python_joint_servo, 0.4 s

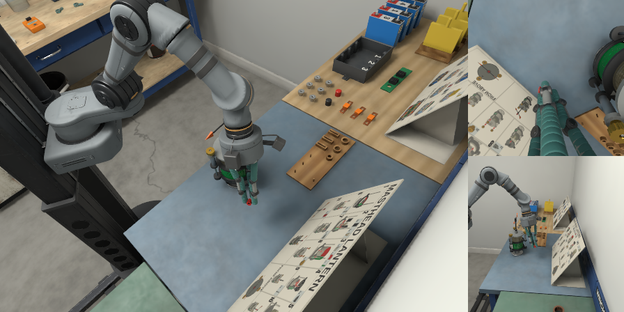R joints 5 36 32 104 -37 42 122, 480 -350 954, -4 -31 -95, -44 86 -26, 15. Torso joints 777. Base. Camera 411 -763 1667, 7 62 -78, 96 -26 -12
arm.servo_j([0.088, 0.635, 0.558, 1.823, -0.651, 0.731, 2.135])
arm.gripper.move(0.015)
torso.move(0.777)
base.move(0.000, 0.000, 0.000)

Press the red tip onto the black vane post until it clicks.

arm.servo_j([0.041, 0.559, 0.428, 1.884, -0.990, 0.857, 1.810])
arm.gripper.move(0.000)
